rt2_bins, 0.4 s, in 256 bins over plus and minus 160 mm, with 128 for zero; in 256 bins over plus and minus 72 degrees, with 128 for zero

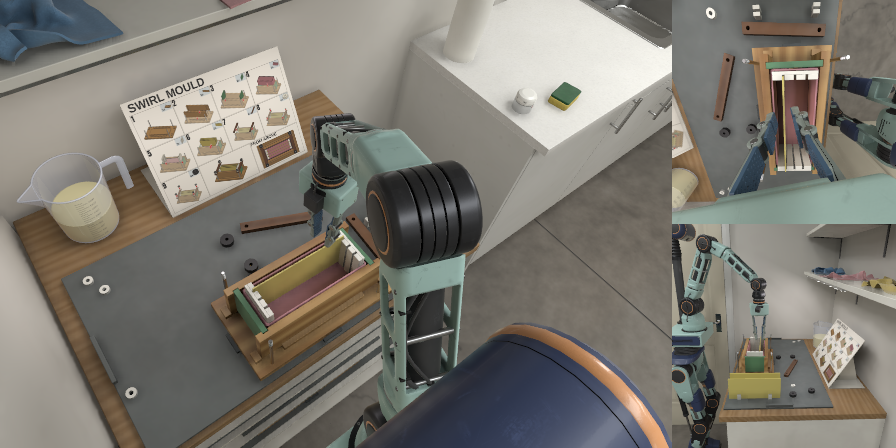R 433 -149 211, 1 0 -100, -97 -24 -1, 26. Base. Camera -1 222 1052, 42 -39 -82, -60 -80 8

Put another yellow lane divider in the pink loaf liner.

0 126 51 125 129 127 171 207 128 128 128
